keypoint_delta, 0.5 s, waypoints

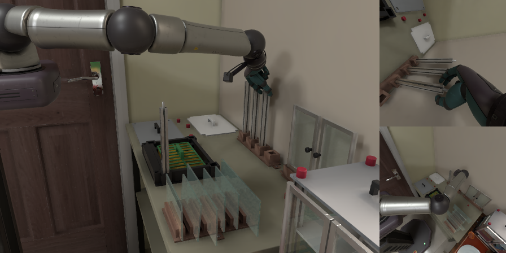R 248 272 1052, 61 77 19, -30 0 95, 34, tips 15 22 124, 24 71 125, 6 72 125, -10 40 66, -21 39 60. Base. Camera 506, 0 35 94, 100 1 0

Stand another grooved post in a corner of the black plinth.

R500504501498501503501501495t500502500i500498500m500497500r500500500l500500499 B500500500
